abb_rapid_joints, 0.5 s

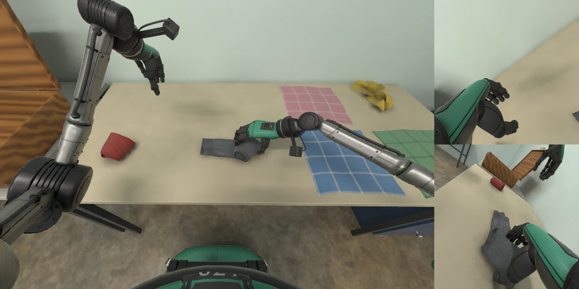R joints 47 54 -57 100 94 -44 -45, 489 -115 809, 8 21 -98, 35 91 22, 74, tips 15 2 125, 21 91 125, 4 92 125, -13 92 122, -28 94 107. L joints 53 21 -22 102 21 -103 27, 584 182 1005, 0 1 -100, -100 -6 0, 51, tips 15 -14 124, 21 -79 125, 4 -80 125, -12 -80 121, -27 -82 109. Torso joints 240. Base. Head 0 45. Camera 136 0 1284, 61 0 -79, 0 -100 0
T_ROB_R: MoveAbsJ [46.9,53.5,-56.8,99.9,94.3,-44.3,-45.2], vmax, fine, tool0;
T_ROB_R: g_MoveTo 74.3;
T_ROB_R: Set_thumb [14.6,2.1,124.5];
T_ROB_R: Set_index [20.9,91.0,125.4];
T_ROB_R: Set_middle [3.9,91.9,125.4];
T_ROB_R: Set_ring [-12.8,91.7,122.0];
T_ROB_R: Set_little [-27.7,93.6,107.5];
T_ROB_L: MoveAbsJ [53.4,21.2,-21.7,102.3,21.4,-103.3,27.2], vmax, fine, tool0;
T_ROB_L: g_MoveTo 50.6;
T_ROB_L: Set_thumb [15.4,-13.9,124.3];
T_ROB_L: Set_index [21.0,-79.3,125.1];
T_ROB_L: Set_middle [3.9,-79.9,125.3];
T_ROB_L: Set_ring [-12.5,-79.8,121.4];
T_ROB_L: Set_little [-27.3,-81.8,109.4];
Set_torso [240.3];
Set_base [0.0,0.0,0.0];
Set_head [0.1,45.0];

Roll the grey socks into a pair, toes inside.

T_ROB_R: MoveAbsJ [47.7,52.6,-57.3,99.4,93.1,-45.0,-43.8], vmax, fine, tool0;
T_ROB_R: g_MoveTo 0.0;
T_ROB_R: Set_thumb [18.7,54.6,112.3];
T_ROB_R: Set_index [20.8,59.1,121.4];
T_ROB_R: Set_middle [4.0,70.5,122.8];
T_ROB_R: Set_ring [-12.8,77.9,122.0];
T_ROB_R: Set_little [-27.6,79.6,109.3];
T_ROB_L: Set_thumb [15.2,-13.5,124.4];
T_ROB_L: Set_index [21.1,-79.8,125.4];
T_ROB_L: Set_middle [4.0,-80.6,124.9];
T_ROB_L: Set_little [-27.2,-82.0,109.3];
Set_base [0.0,-0.2,0.0];
